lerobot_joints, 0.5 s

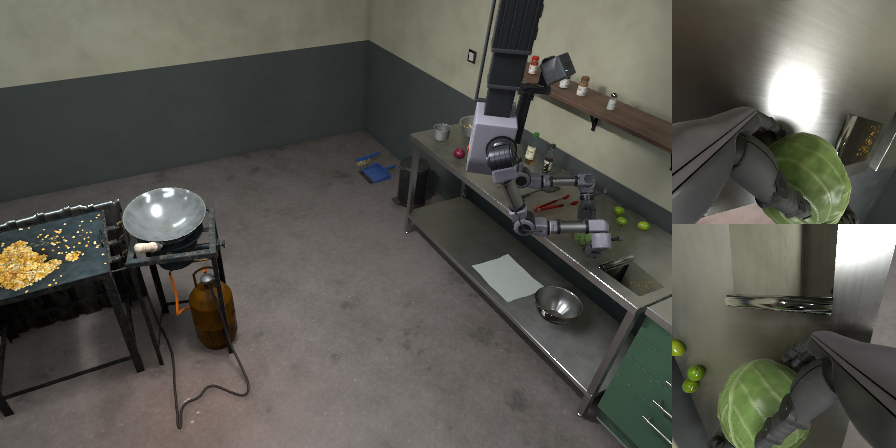R joints 22 -2 80 44 -90 90, 558 -74 175, 3 99 -12, 21 -12 -97, 96, tips 15 -11 123, 25 99 125, 5 101 124, -15 99 122, -37 91 108. L joints 23 -5 79 41 -89 91, 559 50 177, 3 -99 -12, -21 -13 97, 95, tips 16 4 125, 26 -104 125, 5 -108 123, -16 -102 121, -38 -92 108. Torso joints 542. Base. Camera -163 -2139 1595, -20 78 -59, 97 26 1
{"right_j1.pos": 22.4, "right_j2.pos": -1.7, "right_j3.pos": 79.6, "right_j4.pos": 44.2, "right_j5.pos": -89.7, "right_j6.pos": 90.3, "right_grip.pos": 100, "right_thumb_x.pos": 15.3, "right_thumb_y.pos": -11.1, "right_thumb_z.pos": 123.4, "right_index_x.pos": 25.3, "right_index_y.pos": 99.3, "right_index_z.pos": 125.4, "right_middle_x.pos": 5.0, "right_middle_y.pos": 101.5, "right_middle_z.pos": 124.1, "right_ring_x.pos": -15.5, "right_ring_y.pos": 99.2, "right_ring_z.pos": 121.5, "right_little_x.pos": -37.3, "right_little_y.pos": 91.0, "right_little_z.pos": 108.4, "left_j1.pos": 22.6, "left_j2.pos": -4.9, "left_j3.pos": 79.4, "left_j4.pos": 41.0, "left_j5.pos": -89.4, "left_j6.pos": 90.6, "left_grip.pos": 99, "left_thumb_x.pos": 15.9, "left_thumb_y.pos": 4.4, "left_thumb_z.pos": 124.7, "left_index_x.pos": 25.7, "left_index_y.pos": -103.7, "left_index_z.pos": 124.6, "left_middle_x.pos": 5.0, "left_middle_y.pos": -108.2, "left_middle_z.pos": 123.3, "left_ring_x.pos": -15.8, "left_ring_y.pos": -102.2, "left_ring_z.pos": 120.6, "left_little_x.pos": -37.5, "left_little_y.pos": -92.0, "left_little_z.pos": 108.0, "t1.pos": 542.3, "forward.pos": 0.0, "left.pos": 0.0, "turn_left.pos": 0.0}

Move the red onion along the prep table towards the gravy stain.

{"right_j1.pos": 22.5, "right_j2.pos": 1.3, "right_j3.pos": 81.2, "right_j4.pos": 47.2, "right_j5.pos": -91.2, "right_j6.pos": 91.1, "right_grip.pos": 100, "right_thumb_x.pos": 15.2, "right_thumb_y.pos": -8.7, "right_thumb_z.pos": 124.2, "right_index_x.pos": 25.2, "right_index_y.pos": 100.8, "right_index_z.pos": 125.5, "right_middle_x.pos": 5.0, "right_middle_y.pos": 102.8, "right_middle_z.pos": 125.2, "right_ring_x.pos": -15.5, "right_ring_y.pos": 102.2, "right_ring_z.pos": 121.5, "right_little_x.pos": -39.2, "right_little_y.pos": 100.1, "right_little_z.pos": 104.7, "left_j1.pos": 22.7, "left_j2.pos": -1.7, "left_j3.pos": 81.2, "left_j4.pos": 44.2, "left_j5.pos": -91.2, "left_j6.pos": 91.5, "left_grip.pos": 100, "left_thumb_x.pos": 14.8, "left_thumb_y.pos": 8.3, "left_thumb_z.pos": 124.7, "left_index_x.pos": 25.8, "left_index_y.pos": -102.7, "left_index_z.pos": 125.6, "left_middle_x.pos": 5.0, "left_middle_y.pos": -102.9, "left_middle_z.pos": 125.5, "left_ring_x.pos": -15.8, "left_ring_y.pos": -103.2, "left_ring_z.pos": 121.6, "left_little_x.pos": -39.5, "left_little_y.pos": -99.0, "left_little_z.pos": 105.0, "t1.pos": 542.4, "forward.pos": 0.0, "left.pos": 0.1, "turn_left.pos": 0.0}
